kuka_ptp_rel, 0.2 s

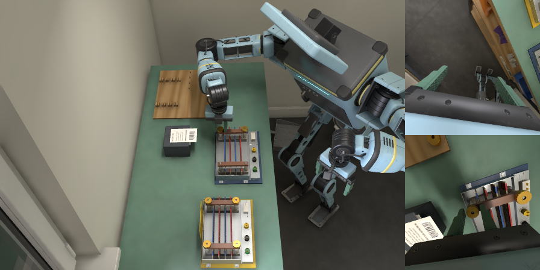R joints 114 46 -81 110 87 -96 -160, 488 -211 89, 0 -1 -100, -68 73 0, 34. L joints 141 65 -92 118 106 -100 54, 429 316 201, -1 -1 -100, 0 -100 1, 110. Torso joints 359. Base. Camera 1243 713 1445, -38 -53 -76, -76 64 -7

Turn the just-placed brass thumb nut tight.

R: PTP_REL {A1 -0.20, A2 0.01, A3 0.22, A4 0.07, A5 -0.18, A6 -0.15, A7 3.30}
R: GRIP(0.1)
